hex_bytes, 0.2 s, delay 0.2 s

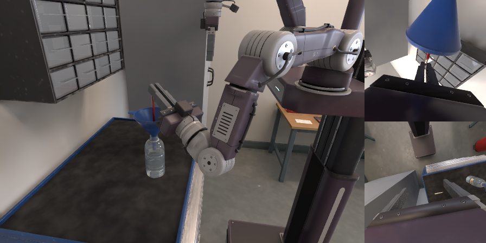R 117 132 923, 0 100 0, -16 0 -99, 110. L -73 177 587, -59 -42 68, -75 0 -66, 7. Camera 1435, 1 42 91, 100 -1 0

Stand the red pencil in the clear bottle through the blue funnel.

80080080080080080000083E8037EC7FD999806ED4
